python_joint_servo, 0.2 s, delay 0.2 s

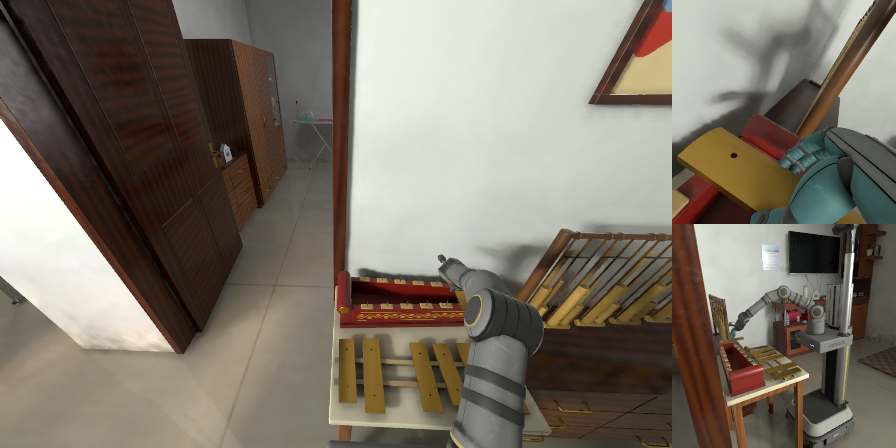R joints 28 52 13 74 113 -41 -58, 609 -274 161, 35 -1 -94, 1 -100 1, 45, tips 13 11 105, 17 68 105, 3 69 105. Torso joints 545. Base. Camera 30 161 818, 84 4 -55, 4 -100 0
arm.servo_j([0.493, 0.912, 0.235, 1.284, 1.970, -0.712, -1.013])
arm.gripper.move(0.045)
arm.move_thumb(0.013, 0.011, 0.105)
arm.move_index(0.017, 0.068, 0.105)
arm.move_middle(0.003, 0.069, 0.105)
torso.move(0.545)
base.move(0.000, 0.000, 0.000)

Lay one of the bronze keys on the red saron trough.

arm.servo_j([0.520, 1.056, 0.270, 1.047, 2.012, -0.743, -1.148])
arm.gripper.move(0.030)
arm.move_thumb(0.017, 0.048, 0.092)
arm.move_index(0.017, 0.043, 0.099)
arm.move_middle(0.003, 0.055, 0.101)
